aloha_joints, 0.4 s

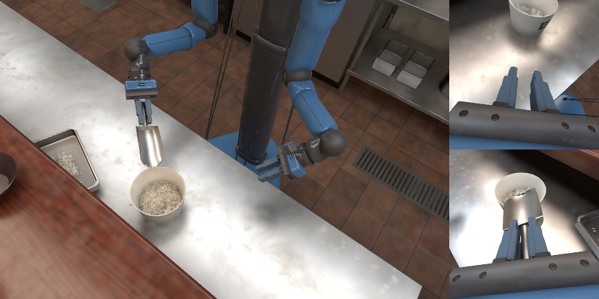R joints 5 -11 119 46 -72 118, 485 -95 192, 56 64 -53, 80 -59 13, 16. L joints 47 -13 118 54 -101 101, 389 290 159, 56 -56 -61, -71 -71 0, 24. Torso joints 814. Camera 896 477 1037, -47 -31 -83, -61 79 6
[0.823, -0.221, 2.066, 0.935, -1.770, 1.768, 0.25, 0.079, -0.191, 2.082, 0.804, -1.250, 2.052, 0.17, 0.814]

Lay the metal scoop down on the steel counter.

[0.823, -0.221, 2.066, 0.935, -1.770, 1.768, 0.26, 0.345, -0.203, 1.875, 1.104, -1.354, 1.807, 0.00, 0.814]
